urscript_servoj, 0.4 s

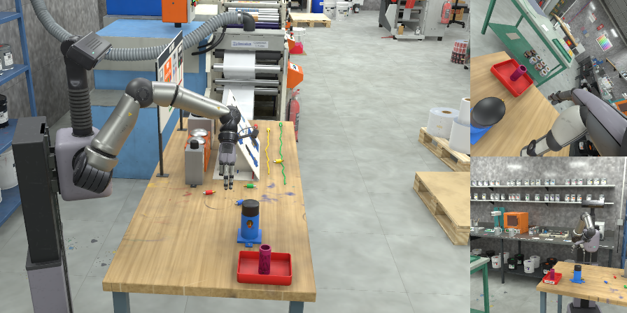R joints 151 -10 -2 86 -23 -82 120, 484 -206 221, 0 1 -100, -36 -93 -1, 81, tips 13 -10 103, 20 90 104, 6 89 105, -8 34 55. Torso joints 773. Base. Camera 82 -1622 945, 26 88 -40, 96 -27 2
servoj([2.6334, -0.1822, -0.0409, 1.4924, -0.4074, -1.4245, 2.0877])
rq_move(0)
set_thumb([0.013, -0.010, 0.103])
set_index([0.020, 0.090, 0.104])
set_middle([0.006, 0.089, 0.105])
set_ring([-0.008, 0.034, 0.055])
set_torso([0.773])
set_base([0.000, 0.000, 0.0000])

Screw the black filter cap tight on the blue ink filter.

halt
